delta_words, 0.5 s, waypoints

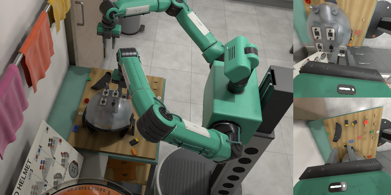R -91 1041 1234, 1 100 0, 99 -1 -11, 33. L 1 1051 914, -2 99 -13, 98 -1 -21, 25. Base. Camera 1350, 7 75 65, 100 -10 0

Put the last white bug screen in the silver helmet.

R right 0 cw 1 L left 46 down 9 near 11 tipnear 1 ccw 5 close 2 B500500500
